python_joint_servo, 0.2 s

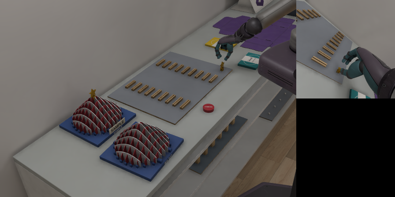R joints 58 84 50 101 25 -14 -104, 573 -52 103, 13 6 -99, 91 39 14, 20, tips 15 29 125, 24 64 125, 6 64 126, -10 41 66, -22 39 59. Torso joints 866. Base. Camera -657 1034 997, 73 -38 -57, -51 -86 -7
arm.servo_j([1.012, 1.463, 0.876, 1.755, 0.441, -0.236, -1.819])
arm.gripper.move(0.020)
arm.move_thumb(0.015, 0.029, 0.125)
arm.move_index(0.024, 0.064, 0.125)
arm.move_middle(0.006, 0.064, 0.126)
arm.move_ring(-0.010, 0.041, 0.066)
arm.move_little(-0.022, 0.039, 0.059)
torso.move(0.866)
base.move(0.000, 0.000, 0.000)

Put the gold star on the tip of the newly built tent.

arm.servo_j([1.019, 1.479, 0.878, 1.737, 0.448, -0.239, -1.829])
arm.move_ring(-0.010, 0.040, 0.065)
arm.move_little(-0.021, 0.039, 0.059)
torso.move(0.865)
